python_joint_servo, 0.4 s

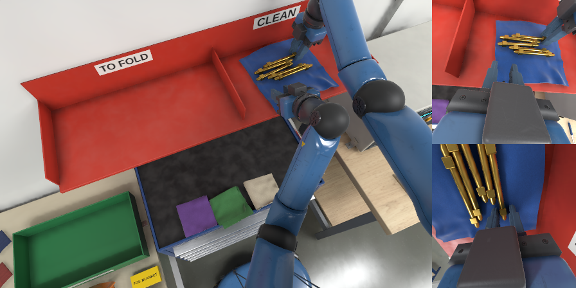R joints 10 78 30 7 -104 -101, 764 -304 349, 8 11 -99, 99 6 8, 24. L joints -45 42 99 -32 -94 24, 611 -151 397, 81 -6 -58, -8 -100 0, 28. Torso joints 844. Base. Camera 256 177 991, 42 -15 -90, -38 -93 -2
right.servo_j([0.168, 1.357, 0.527, 0.127, -1.824, -1.771])
right.gripper.move(0.024)
left.servo_j([-0.789, 0.730, 1.736, -0.560, -1.641, 0.424])
left.gripper.move(0.028)
torso.move(0.844)
base.move(0.000, 0.000, 0.000)

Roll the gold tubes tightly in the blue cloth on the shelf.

right.servo_j([0.168, 1.358, 0.524, 0.127, -1.821, -1.772])
right.gripper.move(0.000)
left.servo_j([-0.789, 0.730, 1.735, -0.560, -1.641, 0.424])
